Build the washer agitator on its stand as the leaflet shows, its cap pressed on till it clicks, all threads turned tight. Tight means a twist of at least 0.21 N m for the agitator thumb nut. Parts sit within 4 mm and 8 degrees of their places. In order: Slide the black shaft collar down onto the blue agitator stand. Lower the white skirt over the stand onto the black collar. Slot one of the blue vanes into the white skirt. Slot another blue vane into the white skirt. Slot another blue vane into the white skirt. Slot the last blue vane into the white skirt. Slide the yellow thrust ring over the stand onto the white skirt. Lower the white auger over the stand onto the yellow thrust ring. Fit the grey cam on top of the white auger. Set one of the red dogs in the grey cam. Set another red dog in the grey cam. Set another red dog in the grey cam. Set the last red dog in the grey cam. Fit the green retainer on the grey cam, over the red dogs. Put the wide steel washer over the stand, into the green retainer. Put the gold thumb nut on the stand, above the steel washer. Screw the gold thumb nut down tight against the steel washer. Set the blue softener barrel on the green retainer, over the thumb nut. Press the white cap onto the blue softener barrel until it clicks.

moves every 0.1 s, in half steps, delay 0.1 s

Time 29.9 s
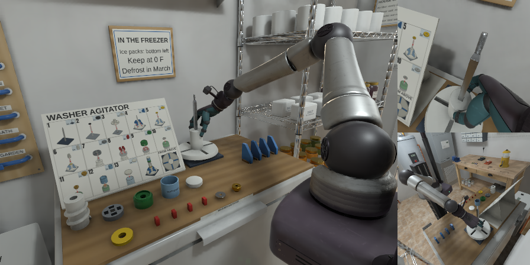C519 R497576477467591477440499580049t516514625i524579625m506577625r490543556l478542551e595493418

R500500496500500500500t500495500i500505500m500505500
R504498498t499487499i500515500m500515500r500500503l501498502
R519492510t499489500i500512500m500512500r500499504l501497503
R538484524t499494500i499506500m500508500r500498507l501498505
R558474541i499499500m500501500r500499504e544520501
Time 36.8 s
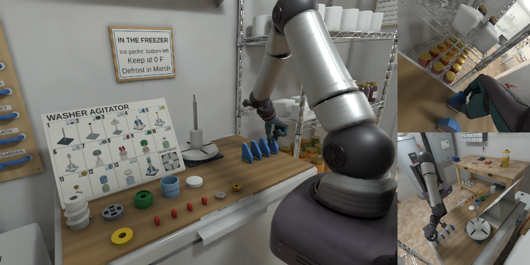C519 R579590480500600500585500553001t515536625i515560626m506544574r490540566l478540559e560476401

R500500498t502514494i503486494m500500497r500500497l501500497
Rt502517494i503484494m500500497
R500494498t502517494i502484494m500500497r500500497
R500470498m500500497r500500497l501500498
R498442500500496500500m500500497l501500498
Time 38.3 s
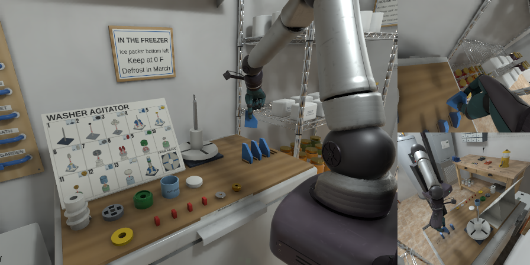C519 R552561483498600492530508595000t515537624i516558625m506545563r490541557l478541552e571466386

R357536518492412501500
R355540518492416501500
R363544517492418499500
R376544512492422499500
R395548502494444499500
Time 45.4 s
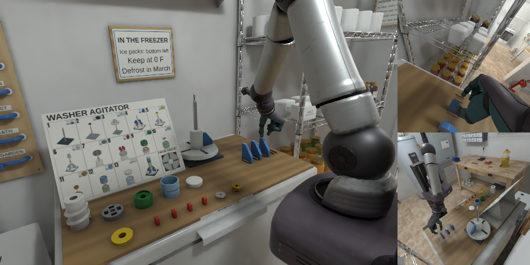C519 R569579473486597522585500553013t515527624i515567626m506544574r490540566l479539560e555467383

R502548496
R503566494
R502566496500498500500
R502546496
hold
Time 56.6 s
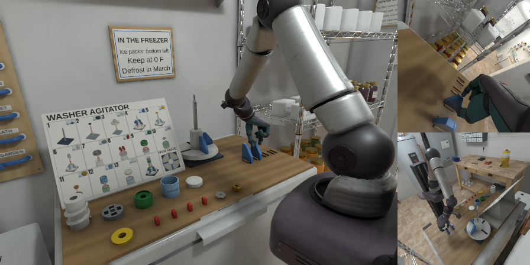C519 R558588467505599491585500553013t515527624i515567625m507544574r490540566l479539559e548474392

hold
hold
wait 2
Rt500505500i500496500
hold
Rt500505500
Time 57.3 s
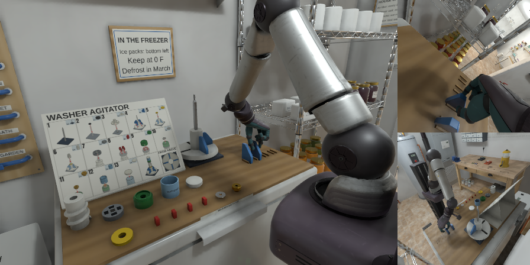C519 R558590467505599491585500553012t515528624i515566625m507544574r490540566l479539559e547475394

Rt500504500i500496500
Rt500504500i500496500
Rt500504500
Rt500505500i500496500
Rt500501500i500499500
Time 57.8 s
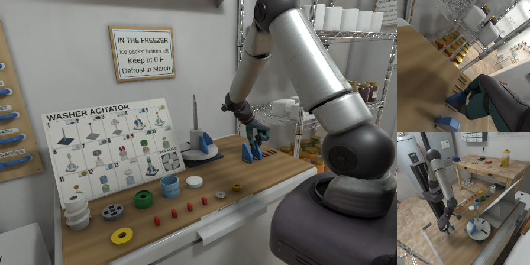C519 R558590467505599491585500553002t515535625i516560625m507544575r490540566l479539559e547475394

Rt501506498i501494498m500500499r500500499
Rt501512495i502488495m500500497r500500497l500500498
Rt502517494i503484494l501500497
Rt502516494m500500497r500500497
R502484498m500500497r500500497l501501497
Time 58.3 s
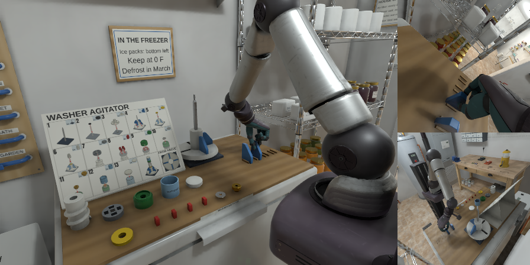C519 R558590467505599491585500553000t515537624i516559625m507544572r490540563l479539557e547475394

R500458498m500500497r500500497
R494434501498494498500m500500497r500500497l500500498
R483422506498482496500m500500497r500500497l500500498e528472467
R464422512496464496500
R445426520496442496500m500500497r500501497l500501498
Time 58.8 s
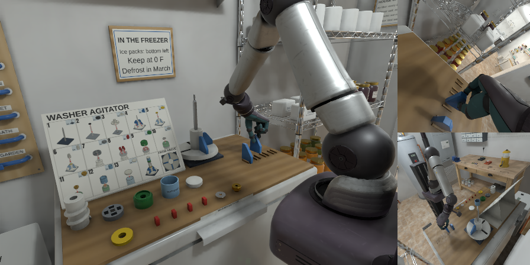C519 R557581467507599490582500557000t515537624i516559625m507544568r490540559l479539554e550472390

R429428524496424496500
R418430529496412496500m500500497l500501498
R414428531496406496500
R412428530496406498500m500501498r500501499l500501499
R412426530496406502500
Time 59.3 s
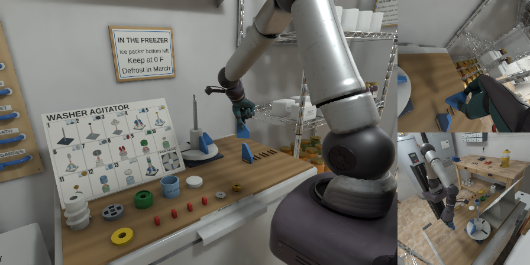C519 R542567472515599493542500591000t515537624i516559625m507544564r490541557l478541551e555467383

R414428531496406504500
R416430531495406508500r499502499
R418434529497406510500
R422442530499406512500
R426448528500406514500
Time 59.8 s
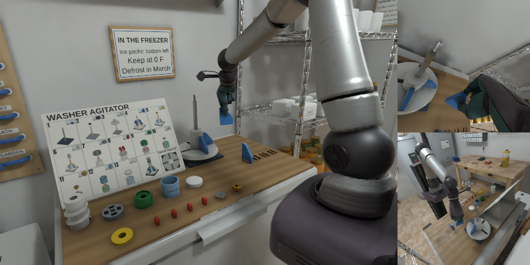C519 R525554479514599499480504598000t515537624i516559625m507545563r490543556l478541551e564464381

R431458527502406516500e583524564
R435464525502406518500
R437472525504406521500
R435478527506406523500
R430492528506406523500
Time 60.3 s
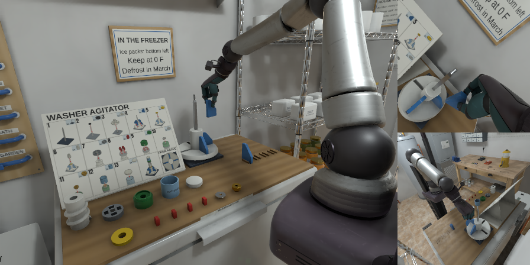C519 R511547484503600506426499567000t515537624i516559625m507545563r490543556l478541551e579469393

R430508528506408523500
R432532529506410523500
R439556527508410521500
R443576524508408521500
R447590522506408519500
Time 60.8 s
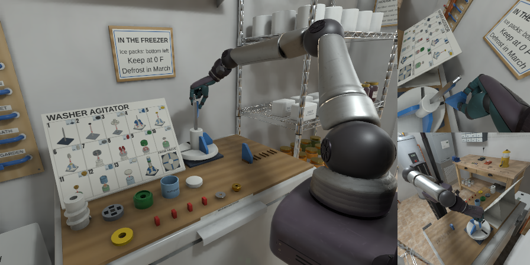C519 R495553490484599506401484505000t515537624i516559625m507545563r490543556l478541551e587496422

R456590519504412517500
R466578512503422512500
R475562507503432510500
R486558496503448506500
R494566483502468504500
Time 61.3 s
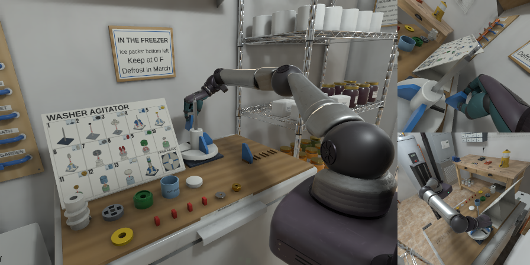C519 R488566493475597497412476458000t515537624i516559625m507545563r490543556l478541551e572520434

R503566476
R511556473
R513538477
hold
hold
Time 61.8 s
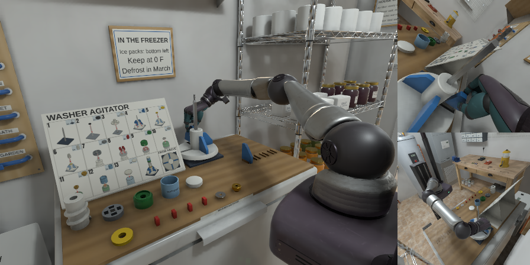C519 R489578489474596495417475450000t515537624i516559625m507545563r490543556l478541551e570527435

hold
hold
Rt503515494
hold
hold
R502500496
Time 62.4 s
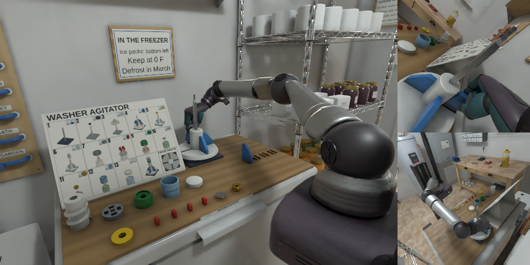C519 R489578489474596495417475450000t516537624i516559625m507545563r490543556l478541551e572527435

R504504496500500502500
R509508495500502504500
R510510497
R510510499500502504500
R510508501
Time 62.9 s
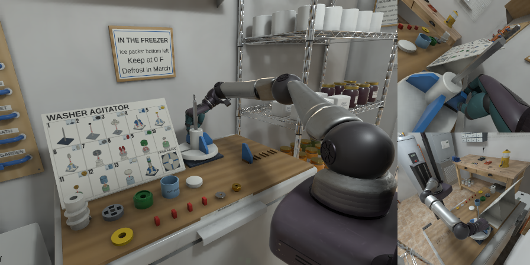C519 R490580489473596495417474450000t516537624i516559625m507545563r490543556l478541551e574527435

R510508501
R506506501500500498500
R502506498503500494500
R496504496505500491500
R491504491510500485500
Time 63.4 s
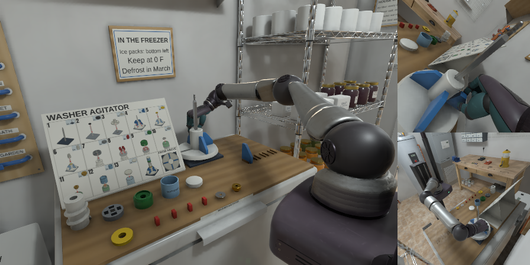C519 R491581489474596496417475451000t516537624i516559625m507545563r490543556l478541551e574528436

R489504489512500481500
R487506489515498477500
R485506488515498477500
R487506491512498481500
hold
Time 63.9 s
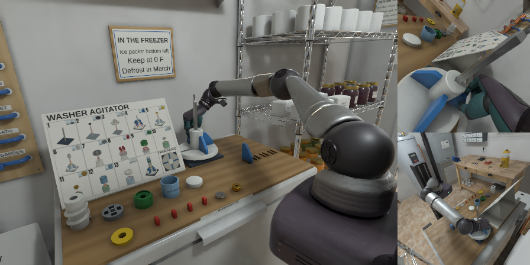C519 R489583488486599503415489448000t516537624i516559625m507545563r490543556l478541551e572523434

hold
hold
hold
Rt501507498i501492498
Rt499500500i500499500
Rt500498500i500502500
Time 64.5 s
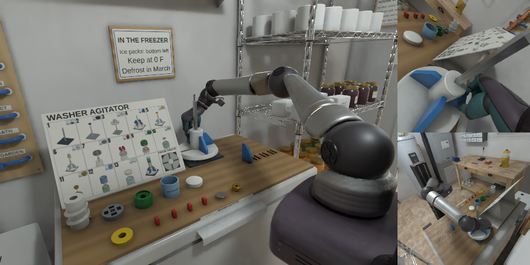C519 R489583488489599505415494448000t516537624i516559625m507545563r490543556l478541551e570521434

R500494498t500496500i500504500
R500474502t500493500i499506500m500500502r500499502l500499501
R497448506t500493500i499506500m500499506r501496503l501497503
R501428510500502500500i499503500r500499505l501498505
R508422515500506500500m499499506r500499504
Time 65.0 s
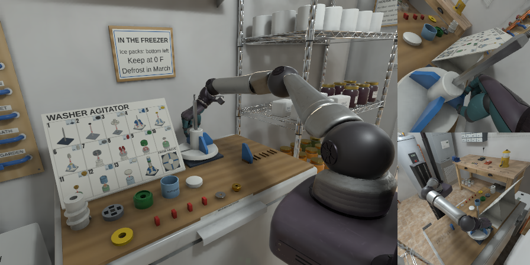C519 R488581488489599505415493448010t515530624i516565625m507545565r490542557l478540552e569521434

R534434524500516500500m499501504r500501505
R563452533500530500500m500500502r500499505l500501503e553470494
R593470530502540500500m500500502e594456488
R613484515502540500500m500500502r500500502l500500502
R619498481506522501500r500500501l500500501
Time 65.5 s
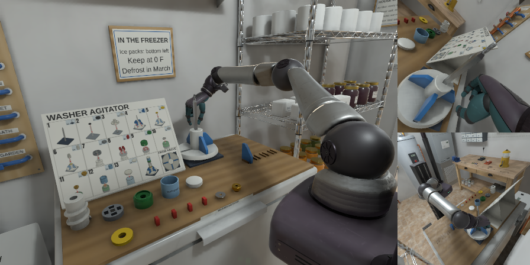C519 R498569494490599507408494462012t515528624i515566625m506544572r490540565l478540558e579512431

R618510449510502501500m500500502l500500501
R615520422512488499500l501500501
R611524408512482499500
R610526400512480499500
R606528397512480499500e610468430
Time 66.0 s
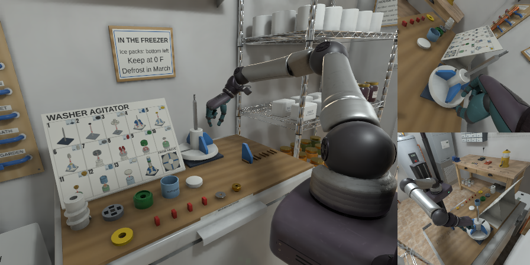C519 R518571486490599513407496464012t515528624i515566625m506544574r490540566l479540559e600503423

R604528401512480501500
R599526404510480501500
R588524415510482501500
R574520428508484501500
R557514444506488501500
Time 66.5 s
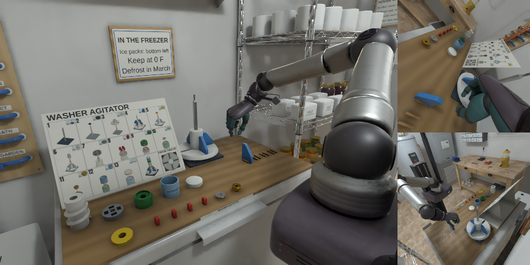C519 R540577466487597521413499450012t515528624i515566625m506544574r490540566l479540559e623497407

R541510458
R525506475502496500500
hold
R505500494
hold
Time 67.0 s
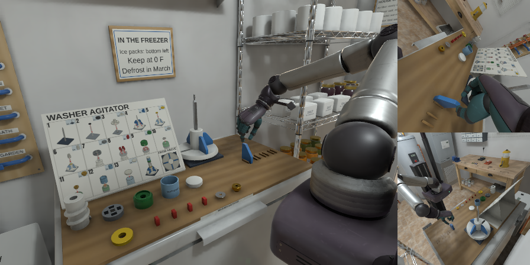C519 R547578460486596522415500447012t515528624i515566625m506544574r490540566l479540559e627497402

hold
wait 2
R498520496
R498540496
R499554494
R500554496
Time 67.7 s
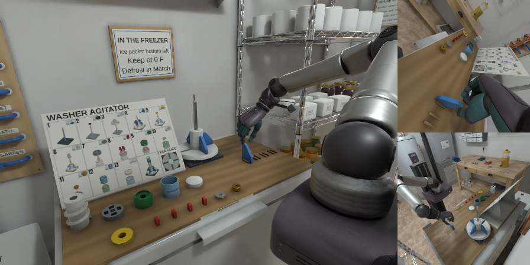C519 R547582460486596522415500447012t515528624i515566625m506544574r490540566l479540559e627498403

R500538498
hold
hold
hold
hold
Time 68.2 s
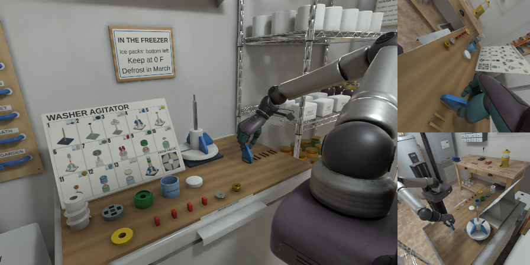C519 R547588460486596522415500447012t515528624i515566625m506544574r490540566l479540559e628501405

Rt500503500i500495500
hold
Rt499503500i500495500
Rt499503500i500495500
Ri501495500
Rt500503501i501495500
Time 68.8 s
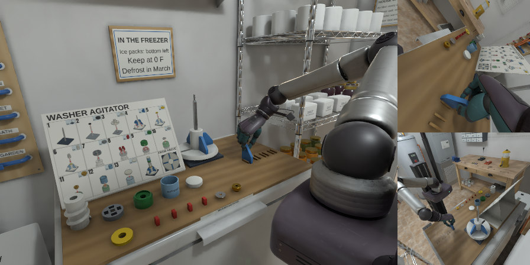C519 R547588460486596522415500447005t515532624i516560626m506544574r490540566l479540559e628501405

Rt501503501i501494500
Rt501500500i500498500
Rt501506498i501493498m500500499r500500499
Rt501513495i502488494m500500497r500500497l500500498
R500496498t502518494i503484493
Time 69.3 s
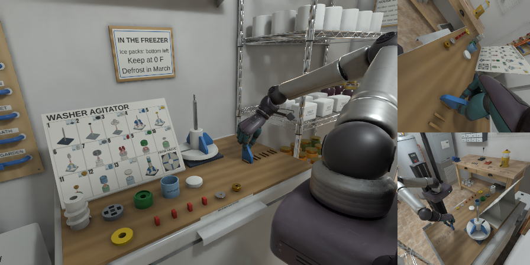C519 R547588460486596522415500447002t515533624i516556626m506544574r490540565l479540559e628501405

R500474498t501517494m500500497r500500497l501500497
R498448496500502498500t501517494i502483493m500500497r500500497
R487432492498510496500m500500497l501500498
R473428485495520491500m500500497r500500497l500500498
R449436474494540483500
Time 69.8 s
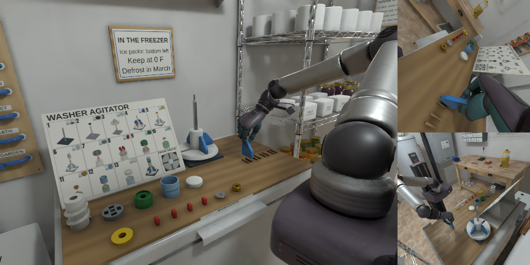C519 R546581459487597522414501449001t514534624i516556625m506544569r490540561l479540555e627498403

R424442463493558475500m500500497r500500497l500500498
R402452459492574467500
R390458460494582463500t503516495m500500497r500501498l500501498
R384466471498584466500
R383474483503584470500m500501497l500501498e328428459
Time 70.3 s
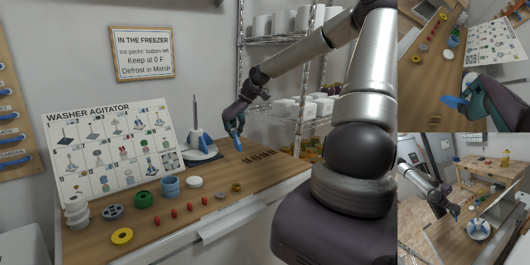C519 R531571453515598516402517487001t515534624i516555625m507544565r490540558l479540553e607477395

R386482495509584477500t502517494r499501499e343454468
R386490508514586483500e352474477
R383496517519588492500
R381502525522588500500i503484494r500502499l500501500
R384506529521588506500
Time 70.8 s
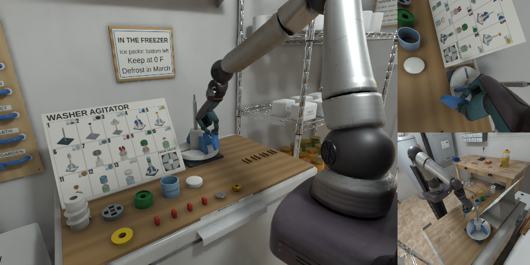C519 R510569453535593507415529543001t515534624i516555625m507545563r490541557l478541551e575467389

R390510534521586510500
R398514545517572510500
R409518556513554509500
R428520566
R446524568
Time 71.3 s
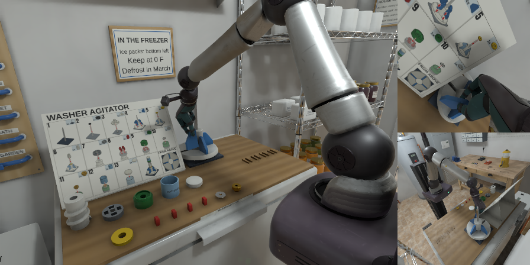C519 R488571461532595501445518581001t514534624i516556626m507545562r490543556l478542551e551472390

R467526559502506502500
R483528542
R495520526
hold
hold
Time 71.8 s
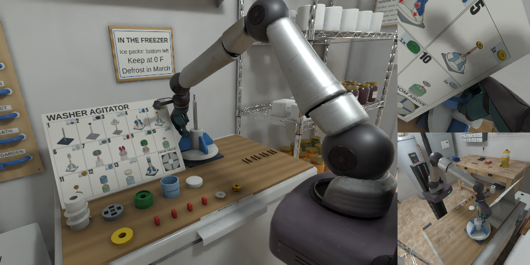C519 R482576470531595500448517584001t514534624i516556626m507545562r490543556l478542551e543480397

R502500500
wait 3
R502500500
R504504502500502500500
R506506505500504500500
R505508507498506500500
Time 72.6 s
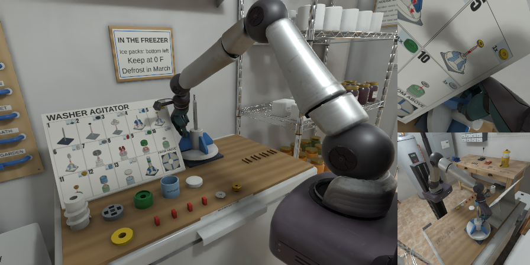C519 R483577471531595500448516584001t514534624i516556626m507545562r490543556l478542551e543480398

R503510508
R499510510
R497508510
R500506504504500502500
R502506498506500505500
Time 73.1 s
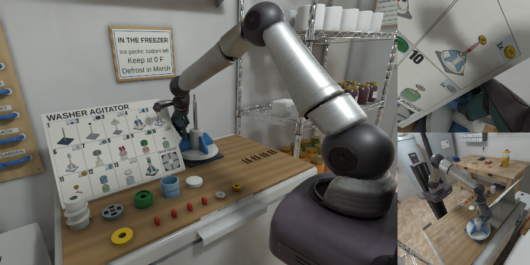C519 R482579473531595499450517585001t514534624i516556626m507545562r490543556l478542551e542482400

R507506493511500507500e503488488
R509504489515500510500
R510504485519498512500
R510504483521498512500
R512506483521500512500
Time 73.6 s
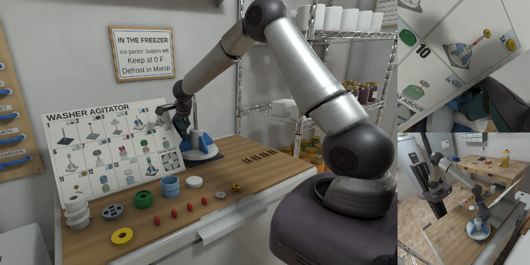C519 R483580472526596507449507586001t515535624i516556626m507545562r490543556l478542551e542480397

R510506485517500512500
R507504489511500509500
R505502494
hold
hold
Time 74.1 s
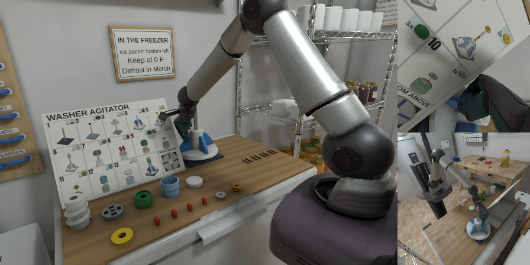C519 R484581470519597516449496586001t514535624i516556626m507545562r490543556l478542551e539476389

hold
Rt503514495i503484494
Rt501507498i501493497
Rt500499500i500501500
R502496498t500497500i499503500
R502474498t500496500i499504500
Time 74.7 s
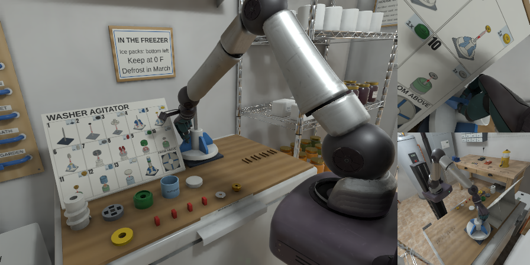C519 R484581470519597516449496586003t514533624i516557626m507545562r490543556l478542551e539476389

R500448496t500487500i499515499m500500502r500499502l500499501
R501430490t500476500i499525499m500498507r500500504l501498505
R506430481t500480500i499523500m500499505r500499504l500499504
R521448456m500499508r500498506l501498504
R538468428t501496500m500500506r500498505l501498503
